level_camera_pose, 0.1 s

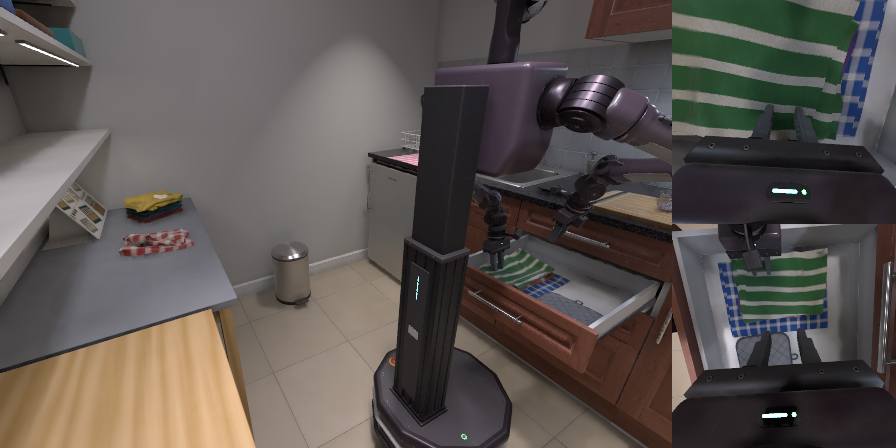R 774 502 1042, -9 95 30, 88 -7 48, 37. L 659 699 1166, 11 97 -21, -88 0 -47, 30. Base. Camera 1356, -1 39 92, 100 2 0
R694625510491595530588493548037 L665675542511597479412500453030 B500500500

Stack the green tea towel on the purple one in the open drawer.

L663675541511597479412500453030
